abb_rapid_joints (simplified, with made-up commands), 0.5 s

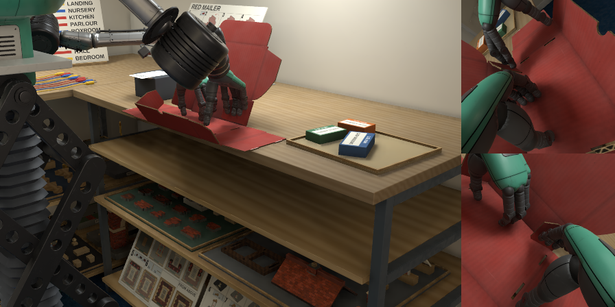R joints 29 41 -54 105 31 -54 36, 453 -90 864, -4 10 -99, 94 35 0, 96, tips 15 -12 123, 22 106 124, 4 106 125, -12 107 122, -28 104 102. L joints 33 18 -38 73 64 -70 -63, 480 50 837, 1 0 -100, -10 99 0, 57, tips 15 -11 124, 20 -83 125, 4 -83 125, -12 -83 122, -27 -85 110. Torso joints 361. Base. Camera -379 -1084 1205, 62 71 -32, 75 -66 -1
T_ROB_R: MoveAbsJ [29.2,41.3,-54.3,105.1,30.7,-54.3,36.2], v10, fine, tool0;
T_ROB_R: g_MoveTo 96.0;
T_ROB_R: Set_thumb [14.9,-12.1,123.0];
T_ROB_R: Set_index [21.9,105.9,124.2];
T_ROB_R: Set_middle [3.8,106.4,125.4];
T_ROB_R: Set_ring [-12.4,106.6,121.8];
T_ROB_R: Set_little [-27.7,104.0,102.4];
T_ROB_L: MoveAbsJ [33.3,17.9,-37.6,72.5,64.1,-70.4,-62.5], v10, fine, tool0;
T_ROB_L: g_MoveTo 57.3;
T_ROB_L: Set_thumb [14.7,-10.5,124.3];
T_ROB_L: Set_index [20.4,-82.9,125.2];
T_ROB_L: Set_middle [3.8,-82.7,125.1];
T_ROB_L: Set_ring [-12.1,-83.2,121.7];
T_ROB_L: Set_little [-27.5,-85.1,109.8];
Set_torso [360.7];
Set_base [0.0,0.0,0.0];

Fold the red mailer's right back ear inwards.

T_ROB_R: MoveAbsJ [26.2,36.5,-51.8,110.1,19.8,-64.6,50.6], v80, fine, tool0;
T_ROB_R: Set_thumb [14.9,-12.1,123.2];
T_ROB_R: Set_index [21.4,107.9,123.5];
T_ROB_R: Set_middle [3.8,106.8,125.3];
T_ROB_R: Set_little [-28.0,103.4,103.0];
T_ROB_L: MoveAbsJ [33.0,17.5,-37.6,70.5,64.3,-69.6,-63.9], v20, fine, tool0;
T_ROB_L: g_MoveTo 58.1;
T_ROB_L: Set_thumb [14.8,-10.7,124.4];
T_ROB_L: Set_index [20.6,-83.9,125.3];
T_ROB_L: Set_middle [3.1,-84.4,126.1];
T_ROB_L: Set_ring [-12.1,-83.1,121.7];
T_ROB_L: Set_little [-27.9,-85.3,109.4];
Set_base [0.1,0.1,0.0];
